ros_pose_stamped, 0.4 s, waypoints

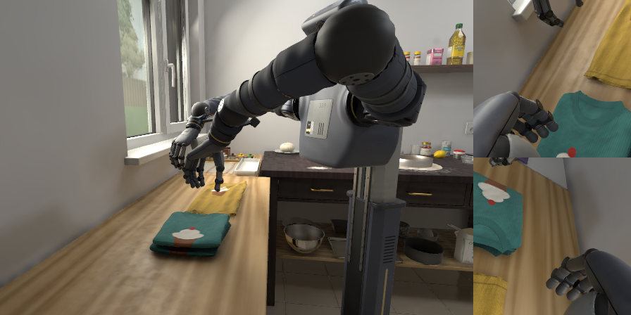R 492 -257 1011, -1 0 -100, 71 70 0, 47, tips 15 16 125, 21 78 125, 4 78 125, -13 79 121, -27 81 110. L 463 33 1012, 0 0 -100, -57 82 1, 48, tips 15 -15 124, 21 -78 125, 4 -78 125, -12 -79 122, -28 -81 109. Base. Camera 573 724 1206, -26 -95 -17, -96 26 0
right_pose: {position: {x: 0.4922, y: -0.2568, z: 1.0109}, orientation: {x: -0.385, y: -0.923, z: 0.002, w: 0.002}}
right_gripper: {position: 0.0475}
right_thumb: {thumb_x: 0.0150, thumb_y: 0.0159, thumb_z: 0.1246}
right_index: {index_x: 0.0209, index_y: 0.0783, index_z: 0.1252}
right_middle: {middle_x: 0.0040, middle_y: 0.0784, middle_z: 0.1252}
right_ring: {ring_x: -0.0125, ring_y: 0.0790, ring_z: 0.1214}
right_little: {little_x: -0.0273, little_y: 0.0809, little_z: 0.1095}
left_pose: {position: {x: 0.4628, y: 0.0329, z: 1.0120}, orientation: {x: 0.300, y: -0.954, z: -0.002, w: 0.001}}
left_gripper: {position: 0.0478}
left_thumb: {thumb_x: 0.0150, thumb_y: -0.0154, thumb_z: 0.1243}
left_index: {index_x: 0.0209, index_y: -0.0780, index_z: 0.1253}
left_middle: {middle_x: 0.0043, middle_y: -0.0784, middle_z: 0.1250}
left_ring: {ring_x: -0.0120, ring_y: -0.0794, ring_z: 0.1218}
left_little: {little_x: -0.0276, little_y: -0.0807, little_z: 0.1090}
base: {forward: 0.0000, left: 0.0000, turn_left: 0.000}

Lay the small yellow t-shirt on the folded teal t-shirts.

right_pose: {position: {x: 0.4917, y: -0.2559, z: 1.0112}, orientation: {x: -0.384, y: -0.923, z: 0.001, w: 0.004}}
right_gripper: {position: 0.0472}
right_thumb: {thumb_x: 0.0152, thumb_y: 0.0156, thumb_z: 0.1247}
right_index: {index_x: 0.0206, index_y: 0.0785, index_z: 0.1255}
right_middle: {middle_x: 0.0040, middle_y: 0.0778, middle_z: 0.1254}
right_ring: {ring_x: -0.0126, ring_y: 0.0785, ring_z: 0.1214}
right_little: {little_x: -0.0271, little_y: 0.0817, little_z: 0.1095}
left_pose: {position: {x: 0.4619, y: 0.0336, z: 1.0122}, orientation: {x: 0.300, y: -0.954, z: -0.002, w: 0.000}}
left_gripper: {position: 0.0472}
left_thumb: {thumb_x: 0.0151, thumb_y: -0.0150, thumb_z: 0.1240}
left_index: {index_x: 0.0209, index_y: -0.0784, index_z: 0.1255}
left_middle: {middle_x: 0.0042, middle_y: -0.0787, middle_z: 0.1255}
left_ring: {ring_x: -0.0121, ring_y: -0.0792, ring_z: 0.1218}
left_little: {little_x: -0.0276, little_y: -0.0805, little_z: 0.1091}
base: {forward: 0.0264, left: -0.0014, turn_left: -0.113}
